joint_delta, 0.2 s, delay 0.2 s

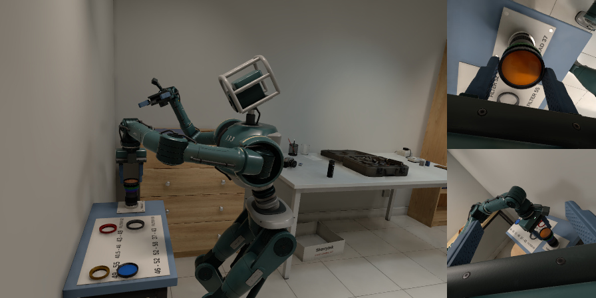R joints 58 57 -6 107 -62 70 7, 436 -227 401, 42 90 -14, 81 -44 -39, 110. L joints 101 16 -92 79 100 -94 165, 497 34 117, 0 1 -100, -98 -19 0, 58. Torso joints 327. Base. Camera 369 1180 524, -19 -95 -23, -98 18 7

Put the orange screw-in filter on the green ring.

L493499498497498502497496 B500500500
